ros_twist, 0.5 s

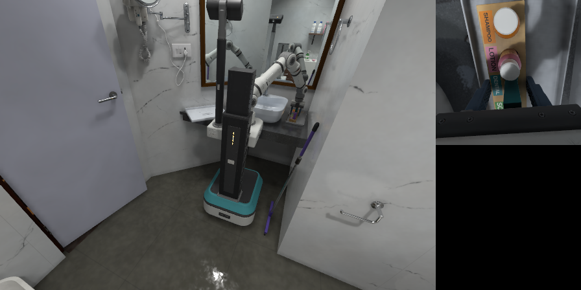R 554 -350 763, 0 0 -100, -7 -100 0, 58. Base. Camera -1141 -257 1434, 77 30 -56, 38 -93 3

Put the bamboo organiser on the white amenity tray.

twist: {linear: {x: -0.051, y: 0.001, z: 0.130}, angular: {x: 0.00, y: 0.00, z: 0.00}}
gripper: {position: 0.044}
cmd_vel: {linear: {x: 0.000, y: 0.000}, angular: {z: 0.000}}
